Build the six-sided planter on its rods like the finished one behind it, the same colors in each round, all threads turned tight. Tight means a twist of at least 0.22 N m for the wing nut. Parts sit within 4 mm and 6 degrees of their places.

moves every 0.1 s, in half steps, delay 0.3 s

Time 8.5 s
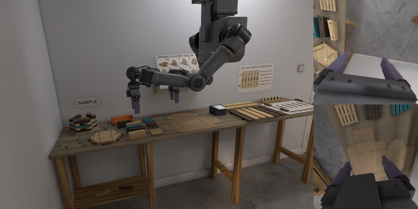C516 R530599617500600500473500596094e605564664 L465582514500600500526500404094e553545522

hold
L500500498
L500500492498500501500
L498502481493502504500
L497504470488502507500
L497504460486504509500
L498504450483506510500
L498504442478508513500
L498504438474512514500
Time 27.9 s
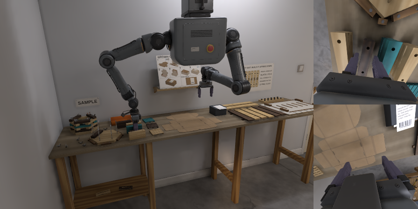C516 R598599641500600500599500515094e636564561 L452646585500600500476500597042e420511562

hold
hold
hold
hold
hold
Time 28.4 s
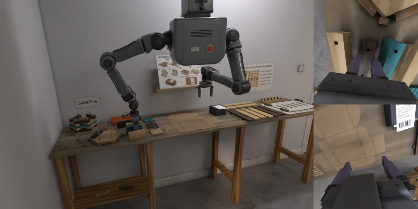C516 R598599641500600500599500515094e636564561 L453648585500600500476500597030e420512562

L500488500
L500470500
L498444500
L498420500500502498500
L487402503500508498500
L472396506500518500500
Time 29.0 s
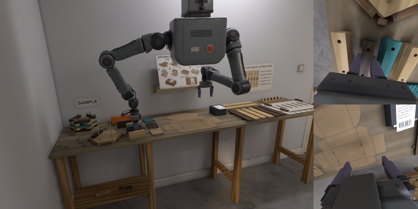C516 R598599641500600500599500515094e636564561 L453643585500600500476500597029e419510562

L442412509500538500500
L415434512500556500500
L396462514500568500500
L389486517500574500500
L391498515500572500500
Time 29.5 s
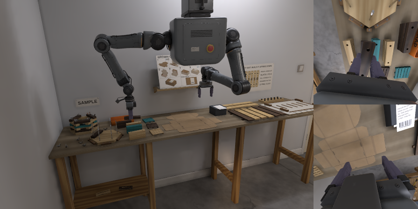C516 R598599641500600500599500515094e636564561 L443618586500600500497500600029e416485559

L400500515500566500500
L417506513500554500500
L440510508500540502500
L468516505501524502500
L487518501
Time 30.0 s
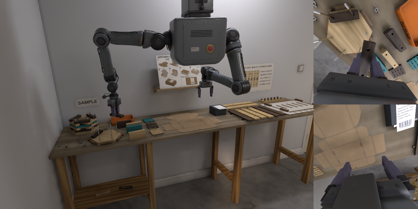C516 R598599641500600500599500515094e636564561 L414615591500600500559500581029e416477558

L496512499500502500500
hold
hold
hold
hold
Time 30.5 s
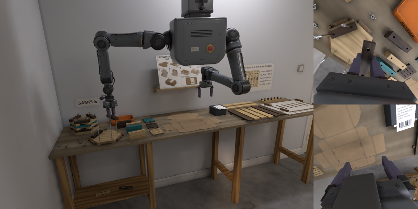C516 R598599641500600500599500515094e636564561 L408618592500600500570500571029e416481559

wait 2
L500508500
L500518500
L502530500
L500540500
L500562500
L500582500
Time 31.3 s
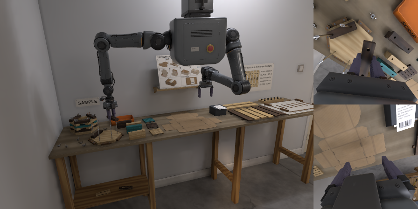C516 R598599641500600500599500515094e636564561 L408621592500600500570500571029e416483559

L502586500
L500576500
L500556500
L500536500
L498516500
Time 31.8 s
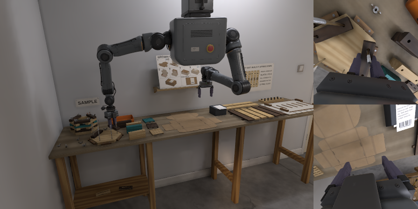C516 R598599641500600500599500515094e636564561 L408641592500600500570500571029e417500561

L500504500500500500513
hold
L500500502
hold
hold
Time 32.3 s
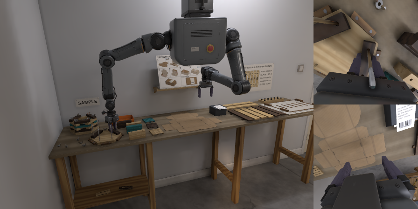C516 R598599641500600500599500515094e636564561 L408648592500600500570500571029e419509563

hold
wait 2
L500486500
L500468500
L498440500
L500414498
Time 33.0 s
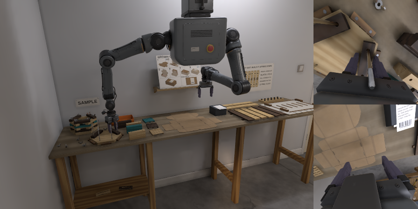C516 R598599641500600500599500515094e636564561 L408647592500600500570500571042e419509563

L502392499500498500500
L513388497500490500500
L553420494500464498500
L595458488500438498500e504458484
L619486483499426498500
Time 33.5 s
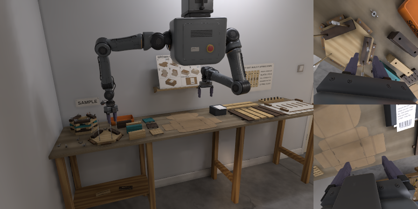C516 R598599641500600500599500515094e636564561 L408628592499600500570500571042e416490560

L621500484500422500500
L619520483500422500500
L611540483500426498500
L583566487500444498500
L554586490500464500500
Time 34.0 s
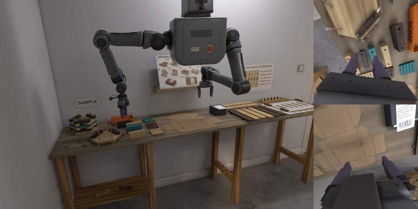C516 R598599641500600500599500515094e636564561 L436617588499600500514500599042e416480557

L528584496500482500500
L509570498
L498546500
L500528500500500500500
L500512500
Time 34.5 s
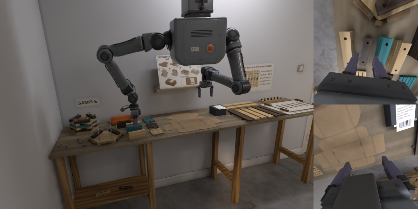C516 R598599641500600500599500515094e636564561 L453637585500600500476500597042e417501561

hold
hold
L500500500
hold
hold
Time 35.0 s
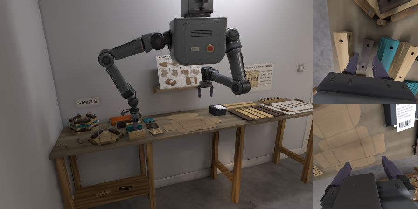C516 R598599641500600500599500515094e636564561 L453642585500600500476500597042e419507561

L500516500500502500496
L500532502500506500500
L500540500
L500540500
L500528500
L500512500500500500482
L498504501
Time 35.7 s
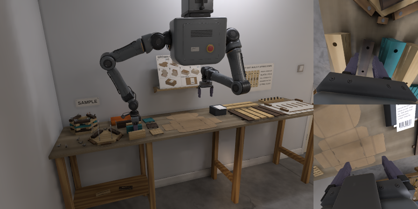C516 R598599641500600500599500515094e636564561 L452648585500600500479500598042e420512562

hold
hold
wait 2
L500488500
L500470500
L500440500
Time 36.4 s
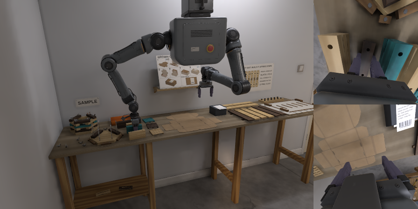C516 R598599641500600500599500515094e636564561 L452652585500600500479500598029e421515563

L498412501
L490394498
L481386491
L456398477
L429420462500498500500
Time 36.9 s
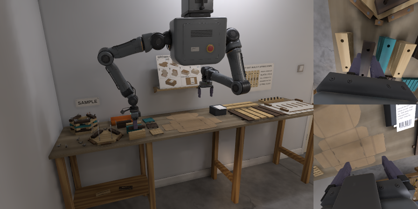C516 R598599641500600500599500515094e636564561 L452636585500600500479500598029e418505561

L409452451500496500500
L396480446
L390494445500498498500e507464489
L390498445500496500500
L393500448
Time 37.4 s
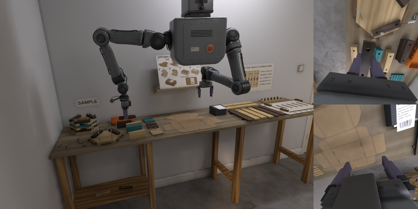C516 R598599641500600500599500515094e636564561 L434615576500600500477500597029e417475557

L403502450500498500500
L420504458500496500500
L440508467
L467516484
L487518495
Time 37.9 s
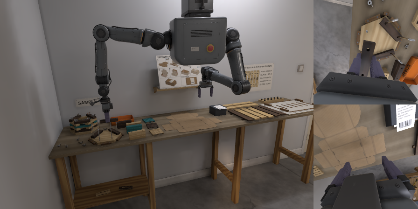C516 R598599641500600500599500515094e636564561 L405615562500600500474500597029e418470556

L499512498
hold
L500500500
hold
hold
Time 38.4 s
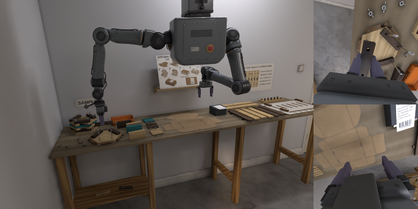C516 R598599641500600500599500515094e636564561 L399618558500600500474500596029e417475556

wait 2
L500508502
L498518501
L500532500
L500544500
L500566500
L500584500
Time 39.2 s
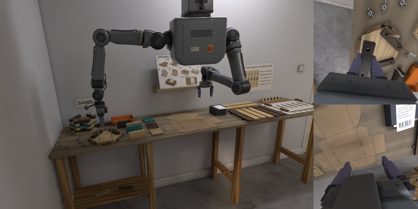C516 R598599641500600500599500515094e636564561 L399621559500600500474500596029e417477556

L502586500
L500574500
L498550500
L500530500500500500513
L498514500
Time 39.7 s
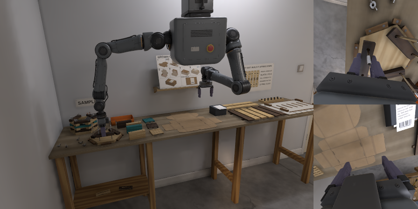C516 R598599641500600500599500515094e636564561 L399641559501600500474500596029e417495557

L500506500
hold
hold
hold
hold
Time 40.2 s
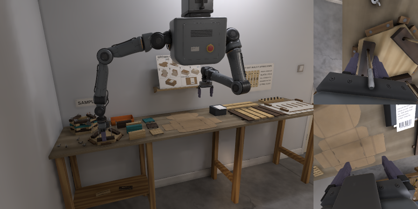C516 R598599641500600500599500515094e636564561 L399648559500600500474500596042e418504558

hold
L500484500
L500466500
L498436500
L502410500
L504390501
L518388504500500500500
L559424512500496500500
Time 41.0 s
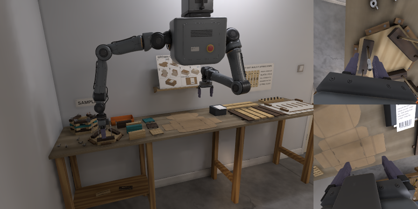C516 R598599641500600500599500515094e636564561 L399640559500600500474500596042e417496557

L602466520500494500500
L625492526500492498500
L625498526500492498500
L623502526500492500500
L623508526500492500500
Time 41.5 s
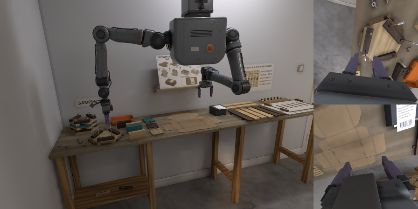C516 R598599641500600500599500515094e636564561 L408617560499600500472500596042e417472556

L612526523500494498500
L592548520500494498500
L563560513
L532562506500498500500
L510548502
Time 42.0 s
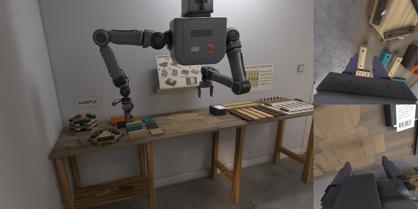C516 R598599641500600500599500515094e636564561 L445619568500600500464500593042e416479557

L502530500
L500512500
hold
L500500500
hold
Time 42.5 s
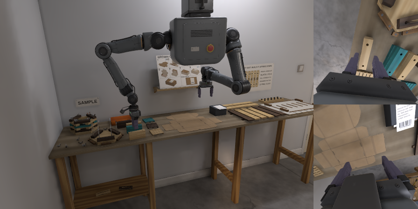C516 R598599641500600500599500515094e636564561 L454633570500600500462500593042e417496558

hold
L498516500
L499532498
L500540498
L500540500
L500528500
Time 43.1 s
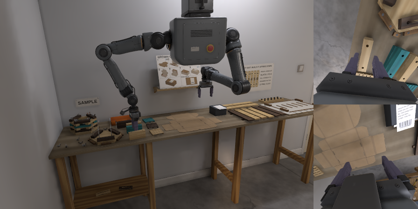C516 R598599641500600500599500515094e636564561 L454636569500600500463500593042e417498558

L500512500500502500478
L500504500
L500502500500500500500
hold
L500500500
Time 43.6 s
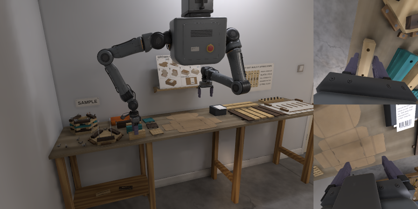C516 R598599641500600500599500515094e636564561 L454643569500600500463500593042e419505558

hold
hold
hold
L500486500
L500468500
L498438501
